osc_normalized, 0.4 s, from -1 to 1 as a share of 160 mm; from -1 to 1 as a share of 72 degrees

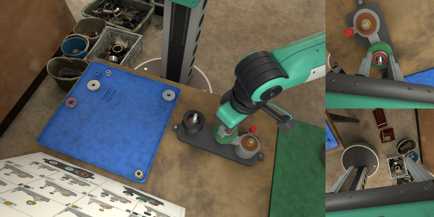R 398 -380 1161, 0 0 -100, 0 -100 0, 110. L 493 367 939, 1 0 -100, 89 -45 0, 34. Camera 822 317 1472, -48 -20 -85, -45 89 4

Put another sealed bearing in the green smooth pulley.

[0.000, 0.001, 0.000, 0.000, 0.000, 0.000, -1.00, 0.004, 0.002, -0.002, -0.002, 0.000, 0.000, 0.21]
